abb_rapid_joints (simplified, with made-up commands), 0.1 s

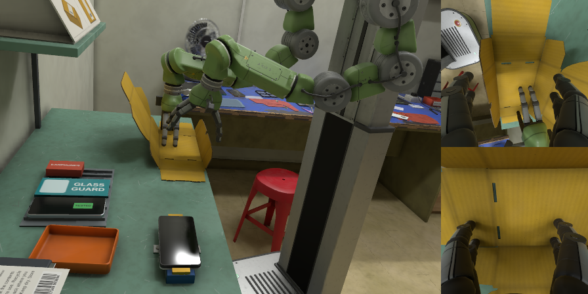R joints 7 -20 56 64 43 -123 -39, 454 -243 855, 1 -1 -100, 26 96 0, 126, tips 18 -74 147, 18 75 146, -18 74 146, -18 -74 147. L joints -31 -24 73 58 46 -115 -125, 441 -60 943, 13 -24 -96, 95 -25 19, 126, tips 18 74 146, 18 -77 145, -18 -80 144, -18 75 146. Torso joints 777. Base. Camera 869 925 1336, -44 -82 -38, -90 42 13
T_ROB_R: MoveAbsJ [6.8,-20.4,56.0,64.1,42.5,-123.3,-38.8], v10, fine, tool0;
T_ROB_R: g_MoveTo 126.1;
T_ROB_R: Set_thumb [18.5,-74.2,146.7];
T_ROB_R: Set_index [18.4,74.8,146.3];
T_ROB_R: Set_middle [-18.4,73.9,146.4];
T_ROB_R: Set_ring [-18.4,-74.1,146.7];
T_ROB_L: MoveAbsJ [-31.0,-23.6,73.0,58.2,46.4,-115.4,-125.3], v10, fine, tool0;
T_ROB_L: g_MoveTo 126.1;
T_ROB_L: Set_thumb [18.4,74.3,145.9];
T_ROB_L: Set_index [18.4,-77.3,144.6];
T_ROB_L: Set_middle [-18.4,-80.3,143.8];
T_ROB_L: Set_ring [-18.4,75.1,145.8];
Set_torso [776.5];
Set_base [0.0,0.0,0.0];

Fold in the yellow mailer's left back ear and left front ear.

T_ROB_R: MoveAbsJ [6.4,-20.0,54.5,63.8,40.9,-121.9,-39.6], v80, fine, tool0;
T_ROB_R: g_MoveTo 118.2;
T_ROB_R: Set_thumb [17.7,-71.1,148.0];
T_ROB_R: Set_index [18.4,65.4,149.4];
T_ROB_R: Set_middle [-18.4,70.3,147.4];
T_ROB_R: Set_ring [-18.4,-70.5,147.8];
T_ROB_L: MoveAbsJ [-23.1,-20.4,73.0,52.9,55.7,-119.7,-129.5], v400, fine, tool0;
T_ROB_L: Set_thumb [18.4,93.2,133.7];
T_ROB_L: Set_index [18.4,-93.6,133.9];
T_ROB_L: Set_middle [-18.4,-93.6,133.8];
T_ROB_L: Set_ring [-18.4,93.6,133.6];
Set_torso [775.7];
